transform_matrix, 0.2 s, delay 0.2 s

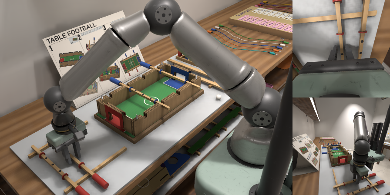R 461 387 30, 0 0 -100, 2 100 0, 25. Base. Camera -188 711 715, 57 -59 -57, -74 -67 -4
matrix: -1.000 0.024 -0.001 0.461 0.024 1.000 -0.004 0.387 0.001 -0.004 -1.000 0.030; gripper: 0.025
base: 0.000 0.000 0.000

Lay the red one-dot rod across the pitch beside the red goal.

matrix: -1.000 0.024 0.000 0.461 0.024 1.000 -0.004 0.385 0.000 -0.004 -1.000 0.035; gripper: 0.000
